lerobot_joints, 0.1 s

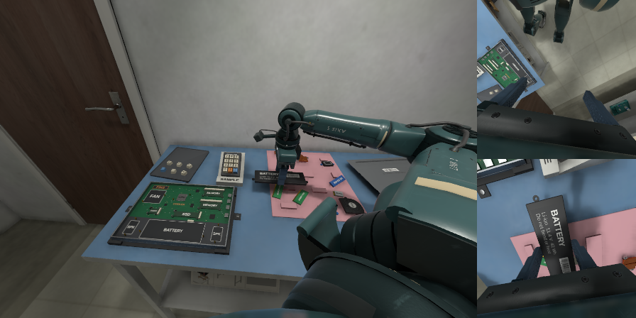R joints 122 94 -121 115 -93 91 -23, 343 -447 76, 2 -1 -100, 71 -71 3, 57. L joints 158 36 -112 99 145 -104 59, 316 157 402, 0 0 -100, 0 100 0, 110. Torso joints 330. Base. Head -40 36. Camera 97 -56 455, 62 -52 -58, -64 -77 0
{"right_j1.pos": 121.6, "right_j2.pos": 93.6, "right_j3.pos": -120.5, "right_j4.pos": 115.5, "right_j5.pos": -92.5, "right_j6.pos": 90.7, "right_j7.pos": -22.7, "right_grip.pos": 52, "left_j1.pos": 157.5, "left_j2.pos": 36.3, "left_j3.pos": -112.4, "left_j4.pos": 99.3, "left_j5.pos": 144.7, "left_j6.pos": -103.5, "left_j7.pos": 58.8, "left_grip.pos": 100, "t1.pos": 330.2, "forward.pos": 0.0, "left.pos": 0.0, "turn_left.pos": 0.0, "pan.pos": -39.9, "tilt.pos": 35.5}

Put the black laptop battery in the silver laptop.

{"right_j1.pos": 119.2, "right_j2.pos": 87.5, "right_j3.pos": -119.4, "right_j4.pos": 122.4, "right_j5.pos": -90.0, "right_j6.pos": 88.6, "right_j7.pos": -10.9, "right_grip.pos": 42, "left_j1.pos": 157.5, "left_j2.pos": 36.3, "left_j3.pos": -112.4, "left_j4.pos": 99.4, "left_j5.pos": 144.7, "left_j6.pos": -103.5, "left_j7.pos": 58.8, "left_grip.pos": 100, "t1.pos": 330.2, "forward.pos": 0.0, "left.pos": 0.0, "turn_left.pos": 0.0, "pan.pos": -39.9, "tilt.pos": 35.5}
